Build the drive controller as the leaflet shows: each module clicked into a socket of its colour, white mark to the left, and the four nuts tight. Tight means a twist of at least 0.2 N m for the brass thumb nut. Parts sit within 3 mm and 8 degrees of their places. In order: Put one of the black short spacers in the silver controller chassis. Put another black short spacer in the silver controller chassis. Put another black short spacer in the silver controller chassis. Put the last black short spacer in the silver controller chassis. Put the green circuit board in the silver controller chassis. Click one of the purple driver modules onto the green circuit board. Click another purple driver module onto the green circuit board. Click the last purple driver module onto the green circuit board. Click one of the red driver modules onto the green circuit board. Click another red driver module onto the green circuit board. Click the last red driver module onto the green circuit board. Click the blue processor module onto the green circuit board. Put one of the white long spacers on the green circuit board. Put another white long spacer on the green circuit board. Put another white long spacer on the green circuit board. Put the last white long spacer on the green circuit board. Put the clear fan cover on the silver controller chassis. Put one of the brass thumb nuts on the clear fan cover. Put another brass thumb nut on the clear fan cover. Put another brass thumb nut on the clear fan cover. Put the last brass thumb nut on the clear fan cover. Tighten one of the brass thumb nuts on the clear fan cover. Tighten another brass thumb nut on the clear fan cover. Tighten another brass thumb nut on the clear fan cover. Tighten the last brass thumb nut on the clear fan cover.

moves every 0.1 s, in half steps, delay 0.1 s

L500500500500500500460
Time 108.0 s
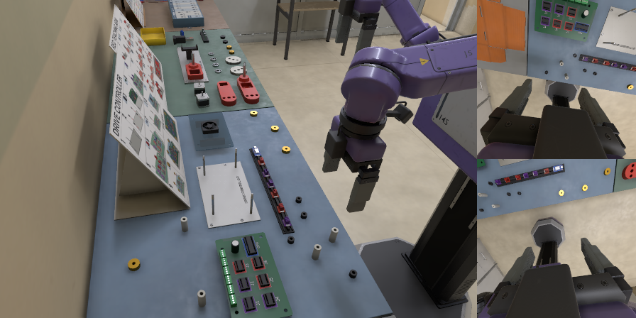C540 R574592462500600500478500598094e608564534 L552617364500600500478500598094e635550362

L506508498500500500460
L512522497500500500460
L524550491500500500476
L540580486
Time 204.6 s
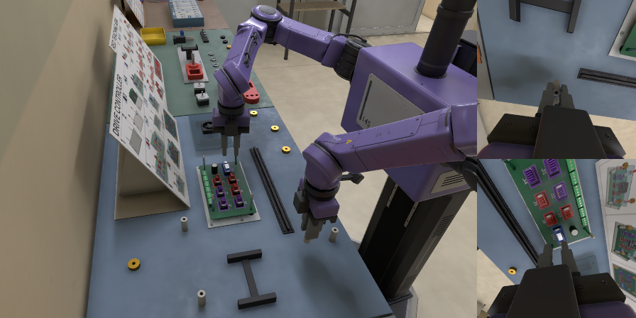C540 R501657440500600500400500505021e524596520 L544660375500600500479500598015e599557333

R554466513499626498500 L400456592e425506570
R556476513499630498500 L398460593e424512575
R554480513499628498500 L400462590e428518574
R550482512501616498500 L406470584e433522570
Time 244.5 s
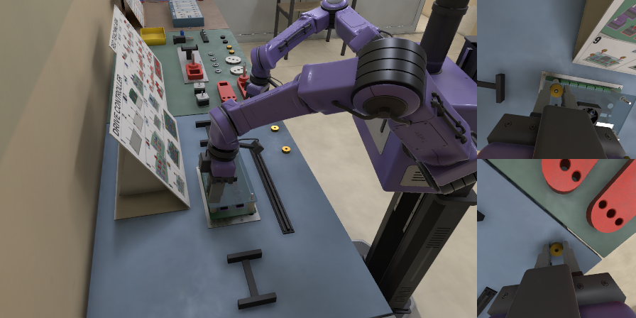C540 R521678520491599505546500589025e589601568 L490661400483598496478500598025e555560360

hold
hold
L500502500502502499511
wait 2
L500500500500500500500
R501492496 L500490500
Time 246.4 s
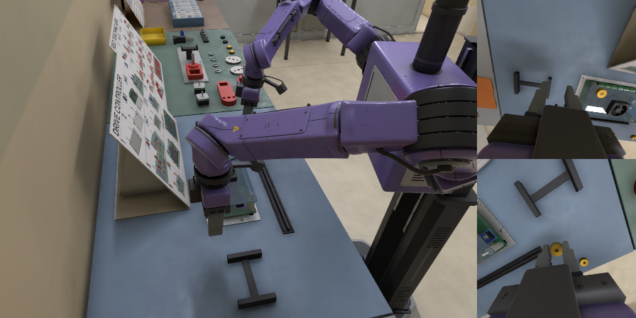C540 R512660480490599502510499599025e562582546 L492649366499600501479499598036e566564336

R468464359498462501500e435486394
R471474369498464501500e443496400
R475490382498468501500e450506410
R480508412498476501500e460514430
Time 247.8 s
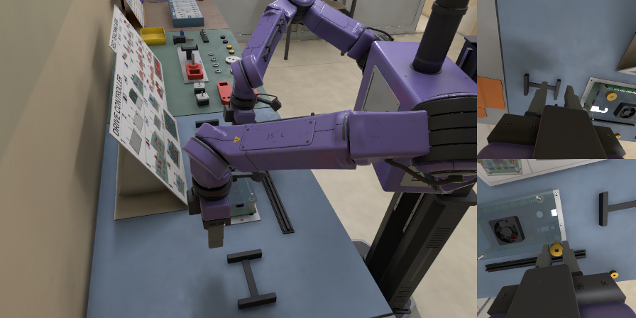C540 R504657446490599498478500598025e546581520 L493649360500600500479500598036e567565334

R500516500
R500520500
R501522502
hold
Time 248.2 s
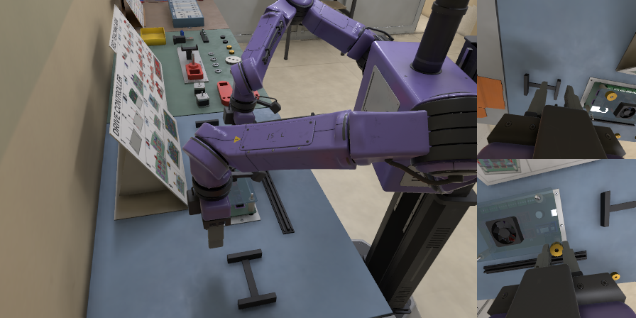C540 R504659446490599498478500598025e545582520 L493649360500600500479500598036e567565334

R500510500
hold
hold
R500502500500500500511
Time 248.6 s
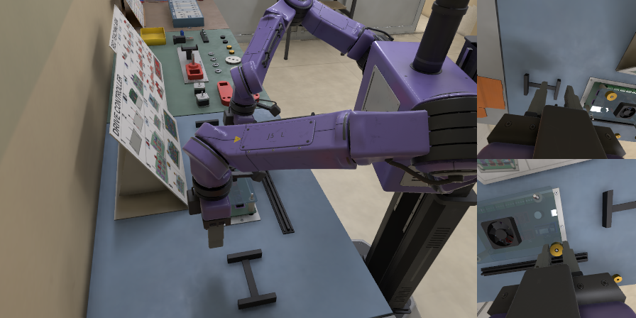C540 R504661446490599498478500598025e545583520 L493648360500600500479500598036e567565334

hold
hold
hold
R502496501
R503484503
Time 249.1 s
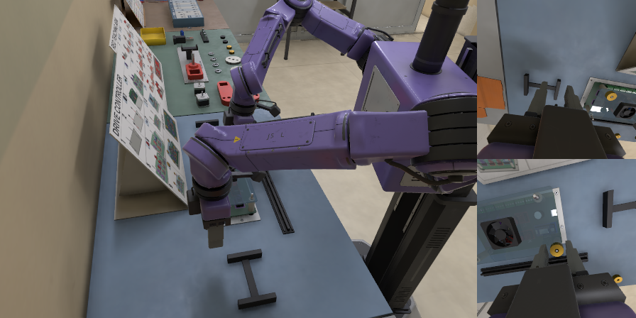C540 R504662446490599498478500598036e545583520 L493649360500600500479500598036e567565334

R510470505
R537460518e521478529
R569458536501500496500e533474549
R599474552502500493500e543476567
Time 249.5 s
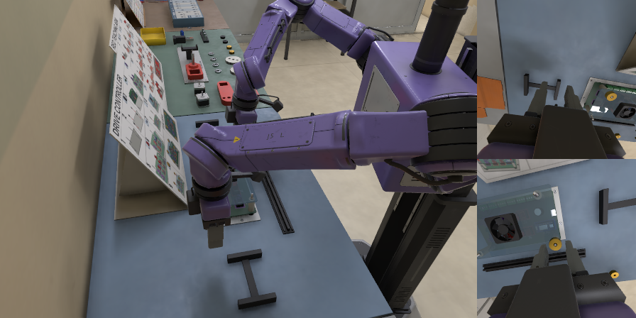C540 R507657448490599498478500598036e546581521 L493649360500600500479500598036e567565334

R617494563503500491504e547484574
R624514567503500489500
R626528567503500489500
R621540564502500487500
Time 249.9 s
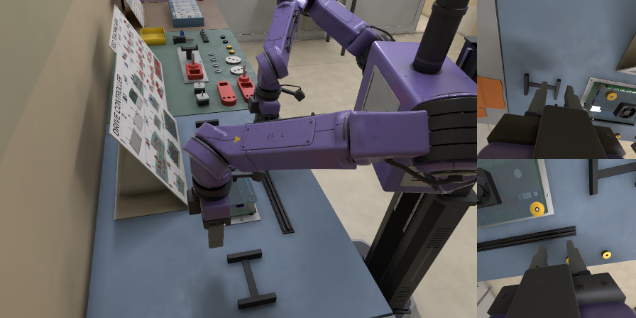C540 R525656457494600499478500598040e553578532 L493648360500600500479500598036e567565334

R613552558503500489500e534518559
R591566548
R567574534
R537566520
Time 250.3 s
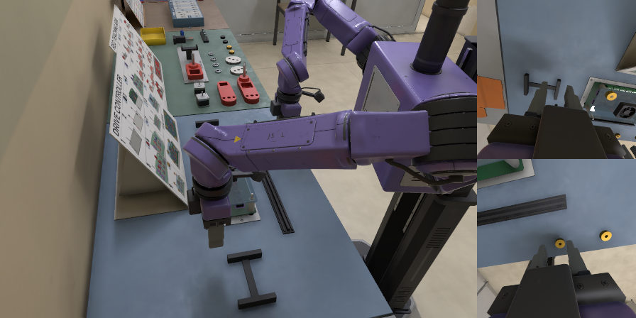C540 R541664466499600500478500598040e559579542 L493648360500600500479500598036e567565334

R519552509
R507530504
hold
hold
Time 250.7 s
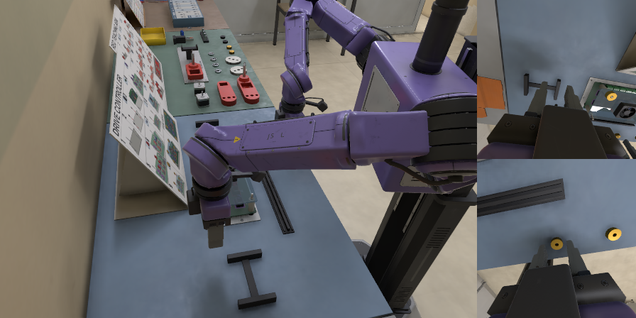C540 R545672468500600500478500598040e558583543 L493649360500600500479500598036e567565334

hold
hold
R498510501
R498522501
R500530500
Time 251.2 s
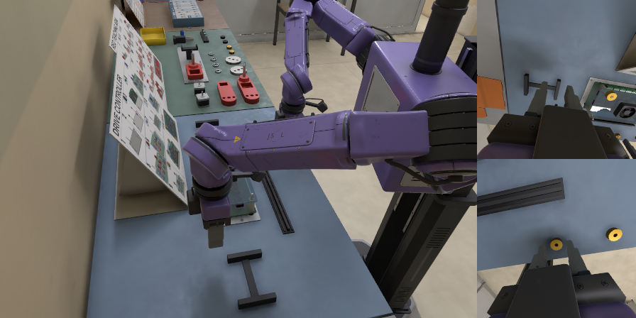C540 R545673468500600500478500598040e558583543 L493648360500600500479500598036e567565334

R500528500e489520497
R500520500
hold
R500504500
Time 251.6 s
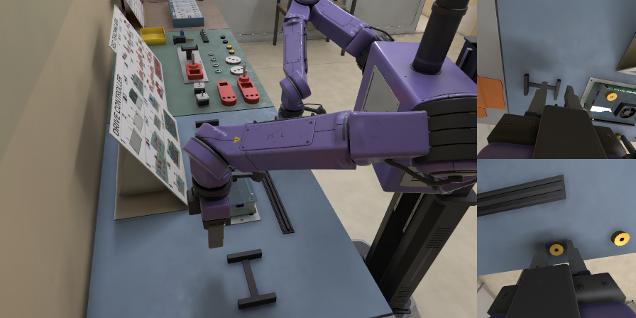C540 R545677468500600500478500598040e556586543 L493649360500600500479500598036e567565334

hold
hold
R500500500500500500460
hold
hold
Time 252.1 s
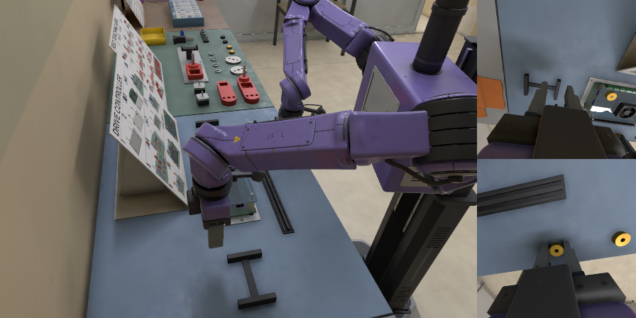C540 R545678468500600500478500598025e556586543 L493648360500600500479500598036e567565334

hold
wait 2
R500482500
R499462498
R490426495
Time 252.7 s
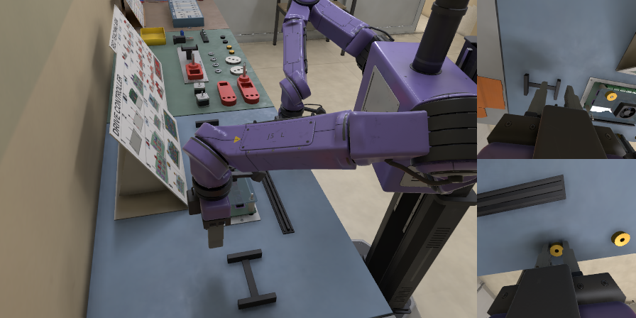C540 R545677468500600500478500598025e556586543 L493649360500600500479500598036e567565334

R478400488e525456501
R449392476e512456486
R422404461e492466465
R393434448e466478441
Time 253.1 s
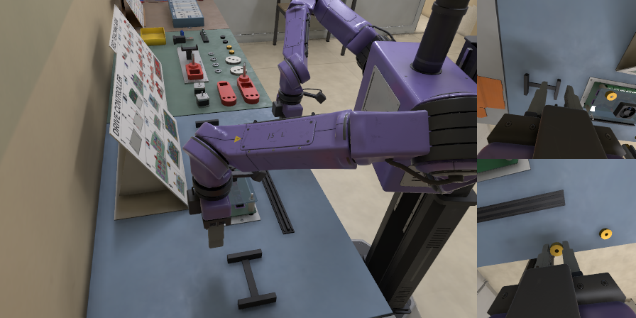C540 R540662466499600500479500598025e560580543 L493648360500600500479500598036e567565334

R375460439e449494426
R368480435e442508417
R365490434e440518411
R365494434e443524408
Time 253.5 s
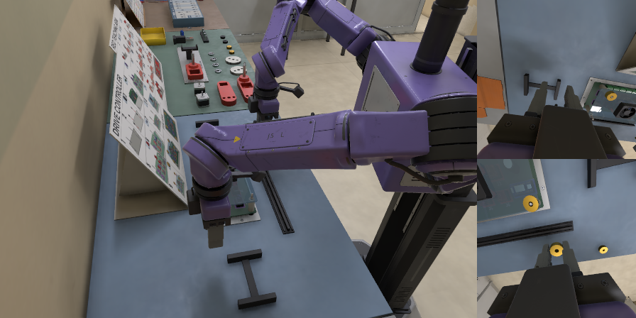C540 R521655457501600501478500598025e553577533 L493649360500600500479500598036e567565334

R363496432e446530403
R364496434e448536395
R365498434e455542390
R376502441e462546392
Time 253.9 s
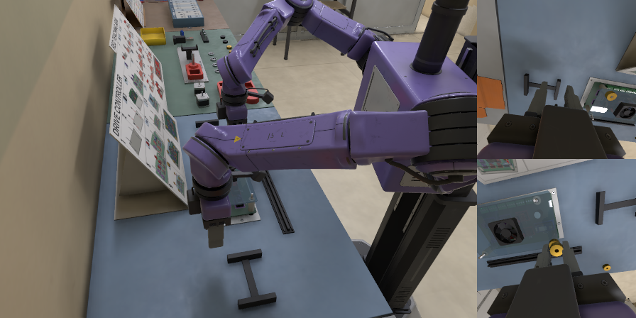C540 R500654446501600500478500598025e545582517 L493648360500600500479500598036e567565334

R393508448
R422516463
R451520477
R476518490
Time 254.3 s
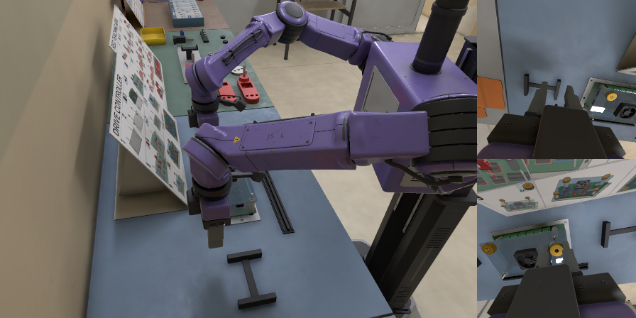C540 R484656438501600500478500598025e539589501 L493649360500600500479500598036e567565334

hold
hold
hold
hold
R500504500
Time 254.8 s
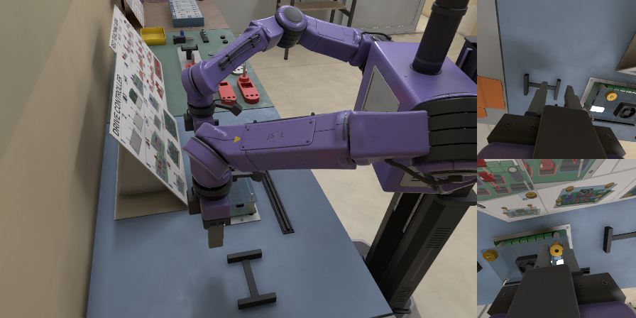C540 R482657437500600500478500598025e539591498 L493648360500600500479500598036e567565334

R500506500
R500512500
R500516500
R500520500
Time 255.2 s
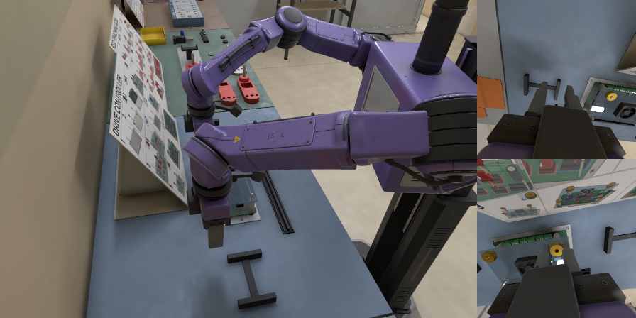C540 R482659437500600500478500598025e539591498 L493648360500600500479500598036e567565334

R500522500
R500516500
R500510500
hold
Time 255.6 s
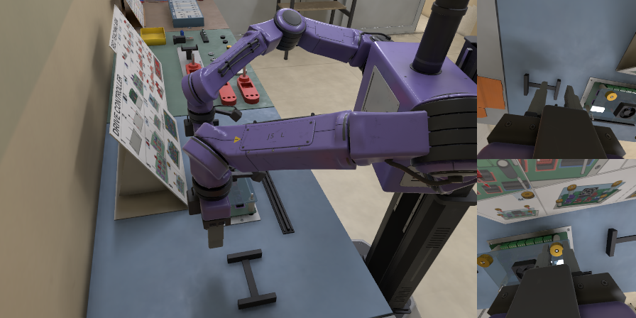C540 R482662437500600500478500598025e538593498 L493648360500600500479500598036e567565334

hold
R500502500499500498511
hold
hold
hold
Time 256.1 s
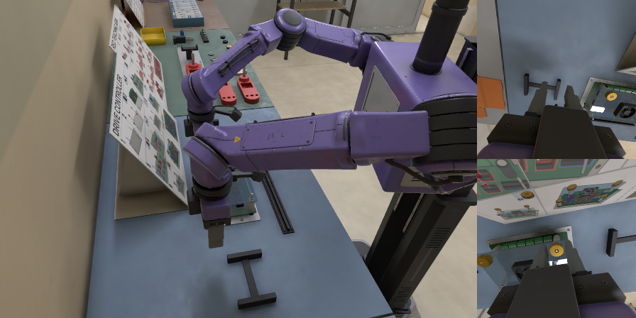C540 R482662437500600500478500598036e538593498 L493649360500600500479500598036e567565334

R500498500
R501484502
R504468505
R519442521e510466535
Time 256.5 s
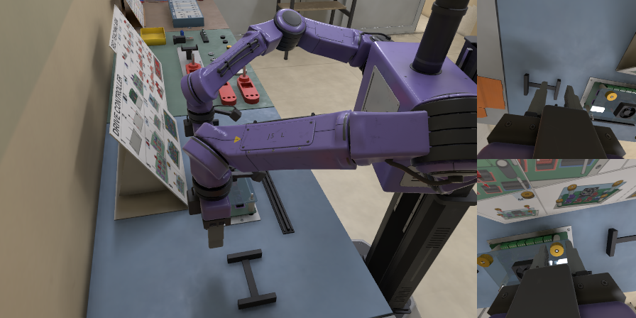C540 R482661437501600500478500598036e538593498 L493648360500600500479500598036e567565334

R539430540e519450563
R564446567e527448598
R582474586500500500504e535454619
R594506599e540470628
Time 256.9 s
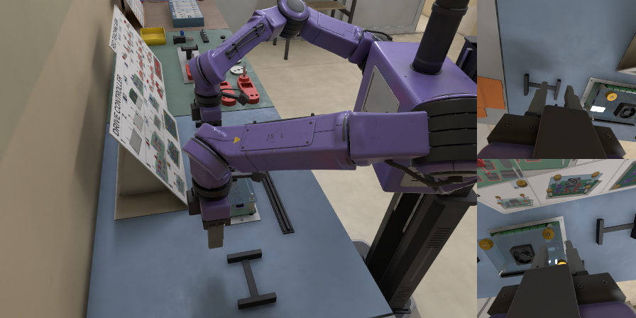C540 R488652444500600500478500598036e541586506 L493649360500600500479500598036e567565334

R598526604e547484628
R600536604e554492624
R600538604e558502618
R601538601e565506614
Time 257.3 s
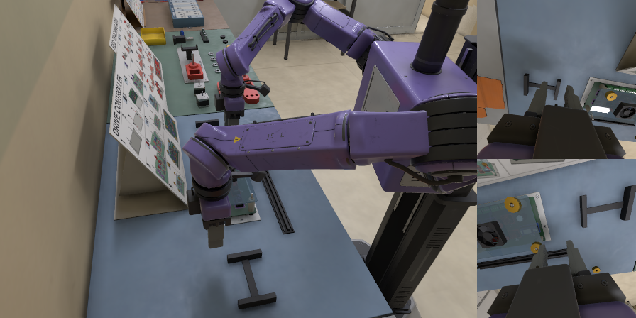C540 R503655460499600499478500598040e547582526 L493649360500600500479500598036e567565334

R600538604e570516610
R600540604e578522606
R600540604e585532604
R600540604e594540599
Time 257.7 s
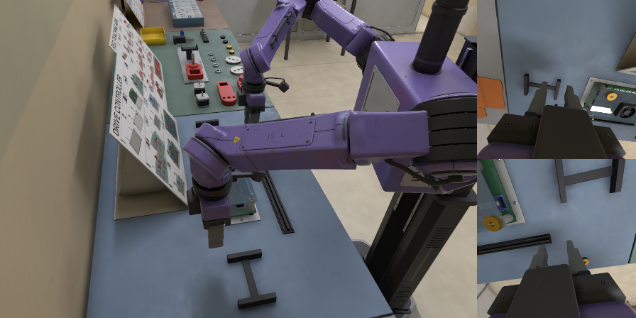C540 R518661476499600499478500598040e558584544 L493648360500600500479500598036e567565334

R599540600e604550596
R589540590e602556582
R577542577
R553538553
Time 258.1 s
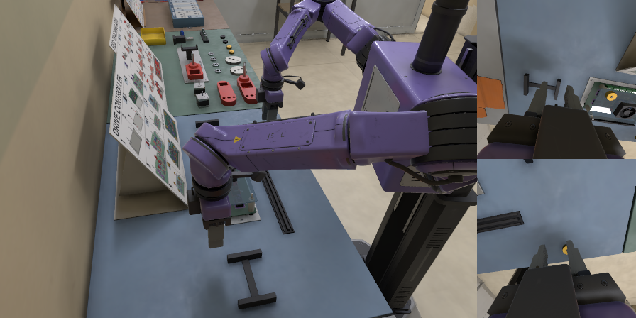C540 R533667491500600499478501598040e574591559 L493648360500600500479500598036e567565334

R533534532
R515524514
L499500498
hold
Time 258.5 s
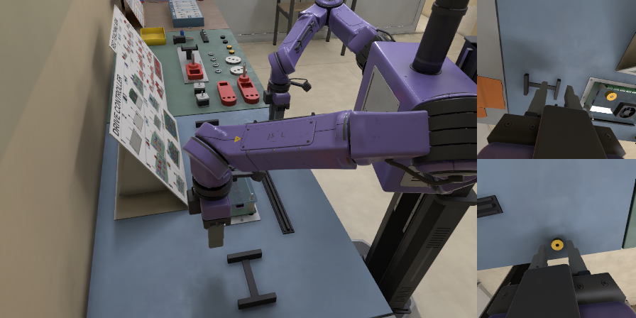C540 R538672497500600500478500598040e582597565 L493648360500600500479500598036e567565334

hold
hold
R501510502
R501522502
R501530502
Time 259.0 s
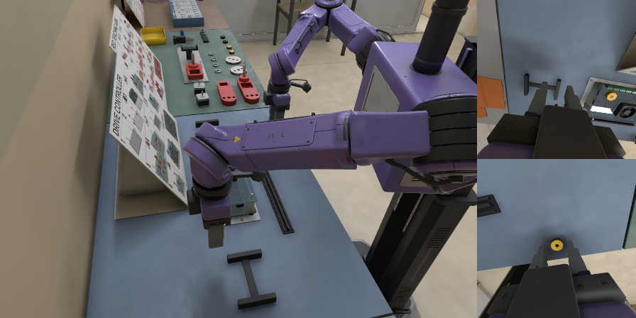C540 R538673497500600500478500598040e582598565 L493648360500600500479500598036e567565334

R501528502
R500520500
hold
hold
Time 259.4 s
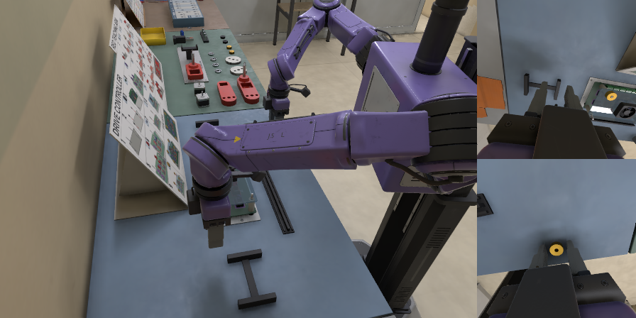C540 R538678497501600500479500598040e581599565 L493648360500600500479500598036e567565334

hold
hold
R500500500500500500460
hold
hold
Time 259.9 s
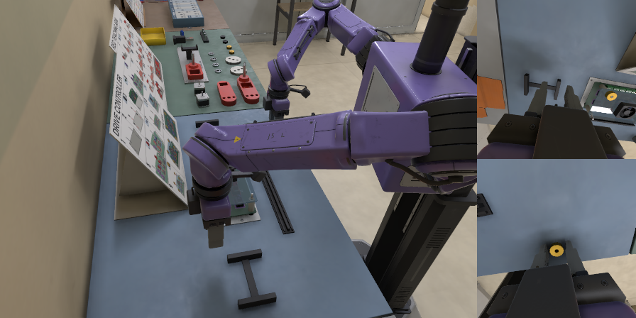C540 R538678497500600500478500598026e581599565 L493648360500600500479500598036e567565334

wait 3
R498484494
R497470482
R488454452
R480448418e426446447
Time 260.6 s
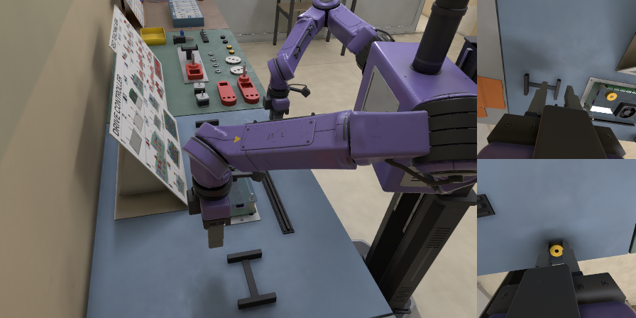C540 R538676496500600500479500598025e581598565 L493648360500600500479500598036e567565334

R471450388e399436421
R467456370e392438403
R467462360e394444390
R466466358e404454380
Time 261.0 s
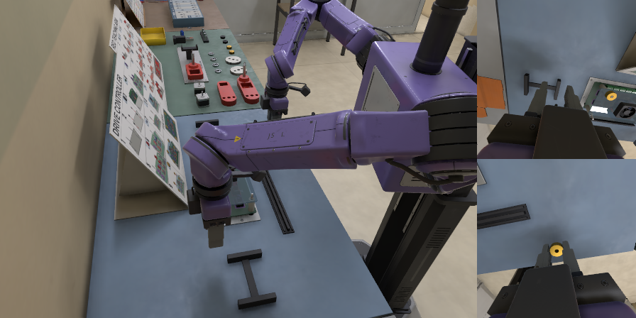C540 R534668482500600501479499598025e567588554 L493648360500600500479500598036e567565334

R465468356e415462377
R465468356e427470374
R465468356e437478373
R465468356e447484370
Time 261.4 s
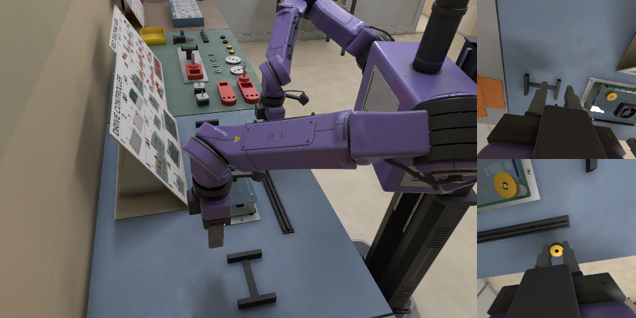C540 R529663460501600501478499598025e553581535 L493648360500600500479500598036e567565334

R465468356e455492369
R465470356e464498371
R465470356e473502368
R463470356e481508366
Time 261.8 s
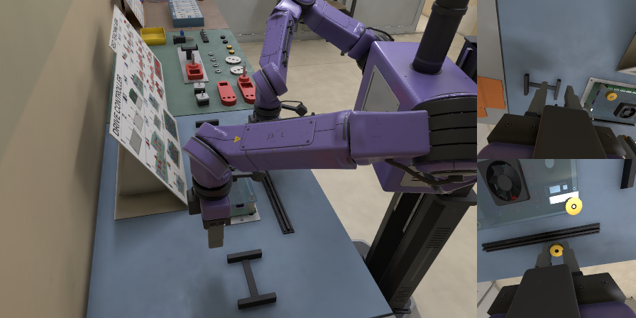C540 R523658437501600501478499598025e545579514 L493648360500600500479500598036e567565334

R464472358e489514366
R466478364e496524368
R470492379e500532381
R474508399e505534398
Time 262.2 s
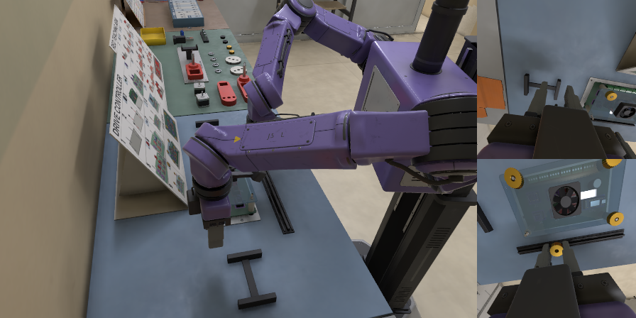C540 R518654415501600501478500598025e543581493 L493648360500600500479500598036e567565334

R482522432e502532430
R487528462e501526460
R494522485e497518484
R495512497
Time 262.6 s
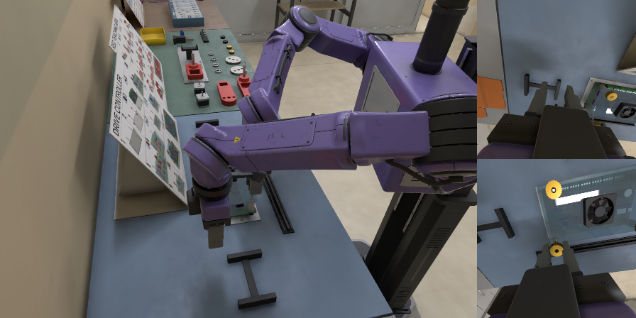C540 R515656402501600500478500598025e543586479 L493648360500600500479500598036e567565334

hold
hold
hold
R501502502
R501506502
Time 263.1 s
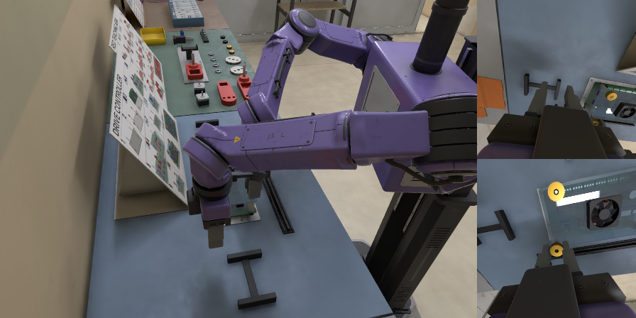C540 R514658401500600500478500598025e543587479 L493648360500600500479500598036e567565334

R501512502
R500516500
R500520500
R500520500
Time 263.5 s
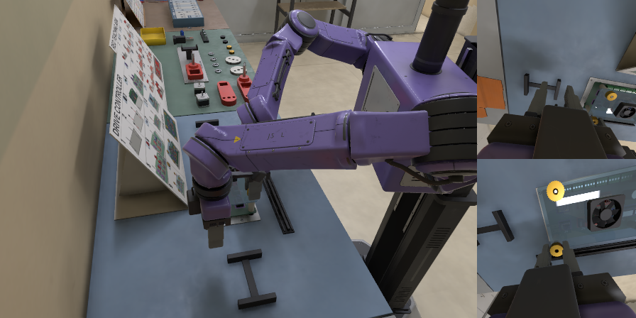C540 R514660401500600500478500598025e543588479 L493648360500600500479500598036e567565334

R500516500
hold
hold
hold
R500502500501502502511
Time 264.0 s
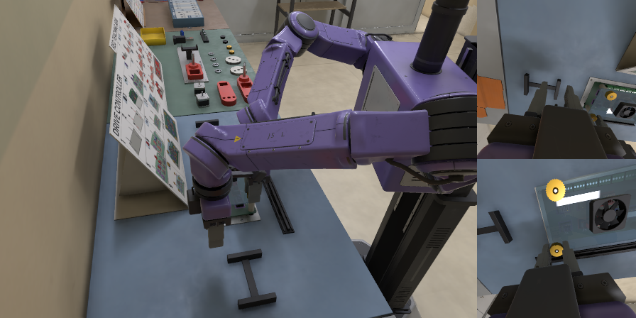C540 R514662401500600500478500598025e542589478 L493648360500600500479500598036e567565334

hold
R500502500
R500500500500500500500
R500496500 L501500504500502500500
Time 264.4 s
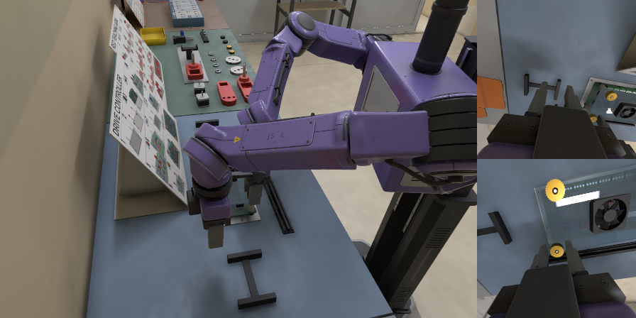C540 R514662401500600500479500598036e543588478 L493648360500600500479500598036e567565334

R500484500 L505500511500514500500
R497468505 L511502522500534500500
R483442520500504500500e503476518 L523504541500566500500
R466426539500510500500e501472533 L532508559500598500500
